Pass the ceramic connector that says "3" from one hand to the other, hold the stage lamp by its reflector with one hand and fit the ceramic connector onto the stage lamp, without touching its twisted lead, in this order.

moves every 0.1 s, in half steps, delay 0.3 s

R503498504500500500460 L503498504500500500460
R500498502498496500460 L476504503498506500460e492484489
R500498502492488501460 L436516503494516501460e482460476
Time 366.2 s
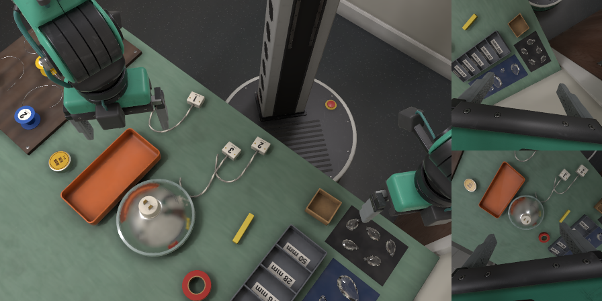C567 R458648324500600501599500516110e415539388 L568660293500600500599500515110e637642343

R498498500488482504460 L413524512492520501473e476448471
R496496499484476504469 L411530529494520503500e476448473
R496496499482470505500 L417536544494522503500e471470484
R498496498480468505500 L425538553494520503500e465502497
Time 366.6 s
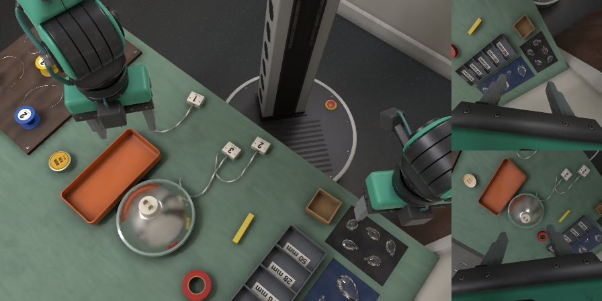C567 R458648324499600496597502523048e415539389 L556664294500600497600501506059e634635339

R497496496480468505500 L430540562494520503500e460522506
R495498497480468505500 L435542566494518503500e461530510
R496496499480468505500 L439542569494518503500e461528510
R498496498480468505500 L442544573494518503500
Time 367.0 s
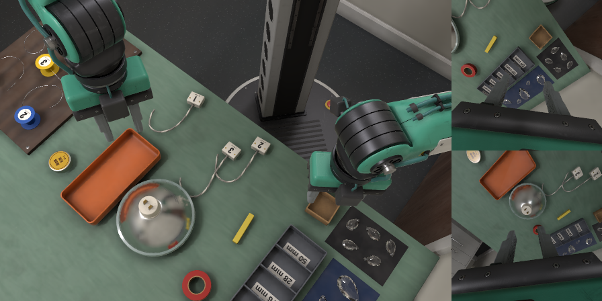C567 R457648322499598482589509544038e414539395 L539672304498600493600502491059e627633338

R497496496481470507500 L448546572494516503500
R500496498481468507500 L450546574494516503500
R500496498480468505500 L452548575494518501500
R498496498480468505500 L452548577494518501500
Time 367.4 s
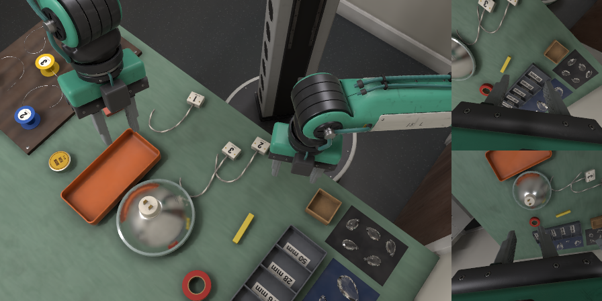C567 R456648321502595468576520562038e413539401 L526682319495599489598503478059e620640340

R498496498480468505500 L456550575494518503500e466524517
R500496498480468505500 L460552572494518503500e467530521
R500494498480468505500 L460556572494520503500e466542531
R500494498480468505500 L462558572494522503500
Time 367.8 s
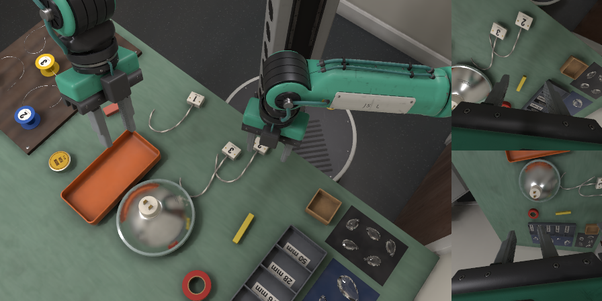C567 R455647320508589455558532575038e412539406 L516693335492599486594502465059e612646344

R500494498480468505500 L467560563494522501500
R500496500480468505500 L471560549492522501500
R500496500482468505500 L476554534494522503500
R502496500482472505500 L486542516494518503500
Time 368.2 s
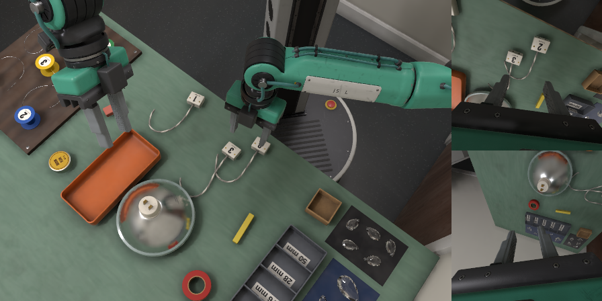C567 R455647319517582446537545581038e412539411 L507706350489598483587501451059e606654351

R502496500486478504500 L495526507496512503500
R502496502488482504500
R501498504492488503500 L502500502
hold
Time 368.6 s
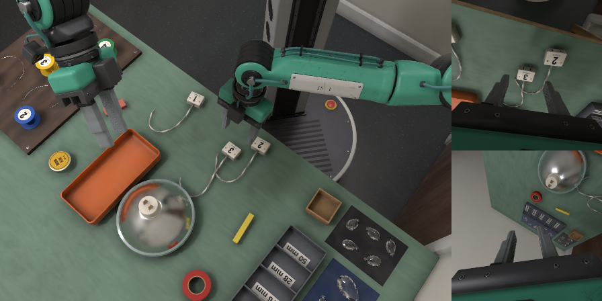C567 R455646319527576441519556580038e413539412 L503716354485597481580500440059e603657353

hold
hold
hold
hold
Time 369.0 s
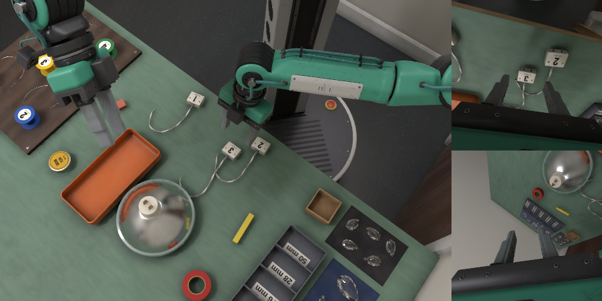C567 R454646319529574440514559579038e413539413 L503716354485597481580500439059e604657353

R505496503 L503496504
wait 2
R503498504 L502500502
L500514498
L497528494500502498500
L495534493
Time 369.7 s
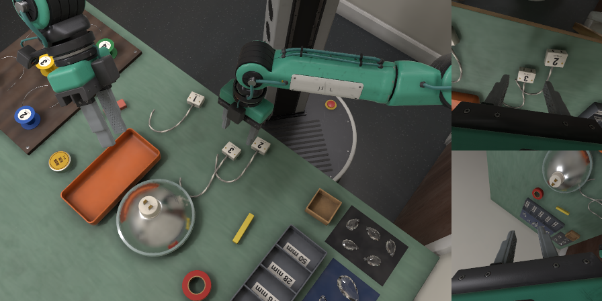C567 R455646319529574440514559579038e413539413 L503716354485597481580500439059e604657353

L493534493500502500500e489502506
L495536495e489504506
L495532495
L497526496
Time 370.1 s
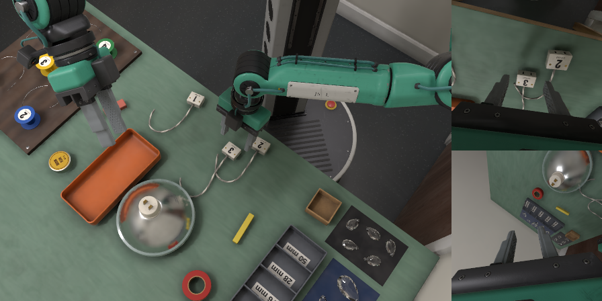C567 R455646319529574440514559579038e413539413 L502723352486597481579500438059e602658355

L500516498
L500508500
hold
hold
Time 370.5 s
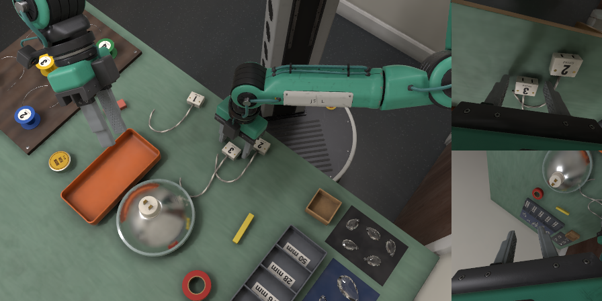C567 R455646319529574440514559579038e413539413 L501729351486597481579500438059e601660356

L502498502500500500460
L502498502500500500460
L502498502500500500460
L503498504500500500462
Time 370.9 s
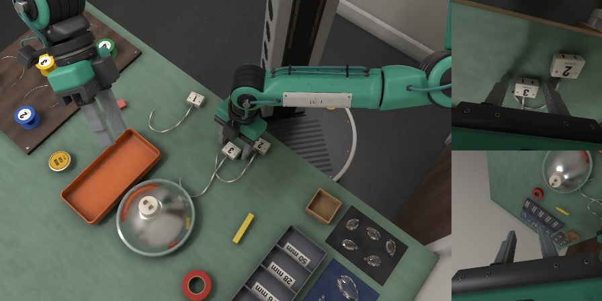C567 R455646319529574440514559579038e413539413 L501730351486597481579500438058e600660356

R502496502500498500500 L503496504
R504494499496494501500 L503488504
R508492497492486501500 L505480503
R509486495486478502500 L507476507
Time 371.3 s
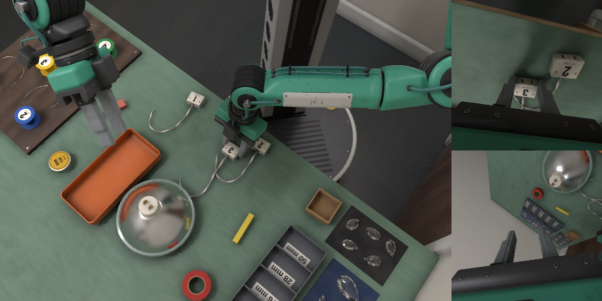C567 R455646319529574440514559580038e413538412 L501730351486597481579500438037e601660356

R509482491484474504500 L510472511
R508480489482472505500 L512464516
R508478489482470505500 L514454516500500502500
R507478491482470505500 L508432503503500508500e517478479
